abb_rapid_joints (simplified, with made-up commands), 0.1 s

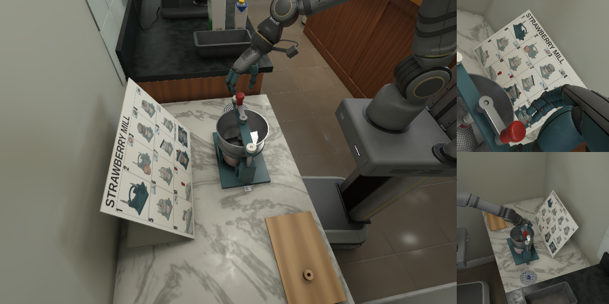R joints 5 18 -4 99 36 37 -57, 552 -6 260, 0 0 -100, 91 41 0, 43, tips 13 11 105, 20 67 105, 6 68 105. Torso joints 576. Base. Camera 606 534 666, -2 -60 -80, -100 0 3
MoveAbsJ [5.4,17.5,-4.0,99.0,36.0,36.5,-57.3], v10, fine, tool0;
g_MoveTo 43.3;
Set_thumb [12.8,11.4,104.8];
Set_index [19.9,67.2,105.3];
Set_middle [5.7,67.5,105.4];
Set_torso [575.6];
Set_base [0.0,0.0,0.0];

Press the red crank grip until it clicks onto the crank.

MoveAbsJ [9.1,11.6,-6.1,99.9,35.3,43.6,-59.5], v300, fine, tool0;
g_MoveTo 63.7;
Set_thumb [12.8,-0.3,104.8];
Set_index [20.0,79.0,105.3];
Set_middle [5.7,79.2,105.4];
Set_base [0.1,-0.1,0.0];
